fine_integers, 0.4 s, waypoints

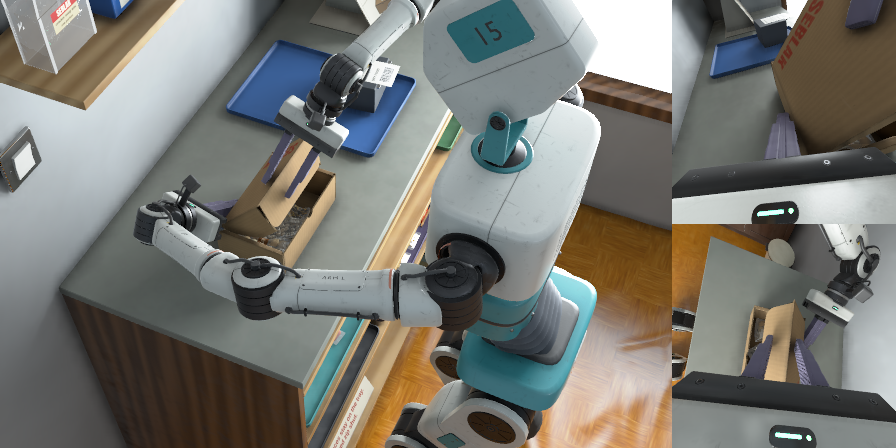R 475 51 1024, 31 43 -85, 94 1 34, 41. L 588 54 899, -13 -81 -58, -99 16 0, 0. Base. Camera -165 1031 2309, 30 -56 -77, -89 -46 -1
47455,5055,102390,-19970,-21806,-8397,4142,58808,5397,89950,14885,-17525,7776,0,0,0,0

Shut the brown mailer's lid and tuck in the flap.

47014,4951,98347,-19914,-21905,-8289,5445,58813,5471,89832,14908,-17485,7750,0,-7,0,0
